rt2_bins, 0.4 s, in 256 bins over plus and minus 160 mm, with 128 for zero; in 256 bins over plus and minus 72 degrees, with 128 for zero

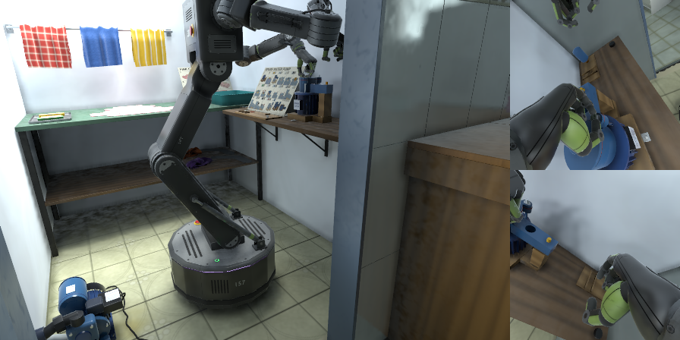R 473 -184 1036, 0 0 -100, 99 13 0, 23, tips 17 21 106, 17 73 107, 6 44 74, -10 40 66, -21 39 60. L 495 68 968, 0 2 -100, -32 95 2, 1, tips 18 -35 106, 18 -58 107, 6 -43 66, -9 -40 59, -21 -39 54. Base. Camera -329 -1296 1027, 35 88 -32, 93 -38 -3

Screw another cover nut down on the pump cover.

0 128 128 128 128 128 128 192 128 128 128 128 128 128 128 128 128 128 128 128 128 128 128 128 126 129 127 128 69 255 128 128 128 128 128 128 128 128 127 128 127 127 128 127 126 128 128 128
